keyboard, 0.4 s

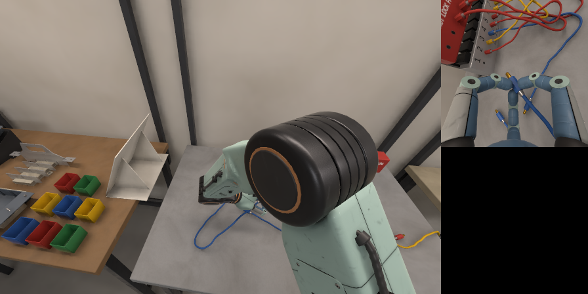R 157 584 375, 72 63 29, -39 72 -58, 13, tips 0 -13 131, 13 7 132, -15 6 132. Base. Camera 1565, 0 66 75, 100 0 0

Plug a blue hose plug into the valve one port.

> d40 f18 w35 k4 q23 l7 x13 index 1 0 0
